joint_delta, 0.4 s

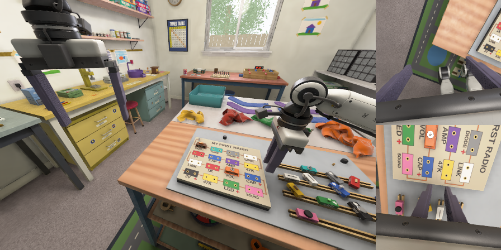R joints 89 75 -74 115 -84 103 -18, 384 -363 82, 1 0 -100, 85 -53 1, 29. L joints 139 19 -122 70 -44 97 -140, 487 147 277, 0 0 -100, 0 -100 0, 128. Torso joints 200. Base. Camera 157 -20 431, 83 -19 -53, -22 -97 0

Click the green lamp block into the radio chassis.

R494731502575525488346500 L500499500498500501500500 T499 B500500500
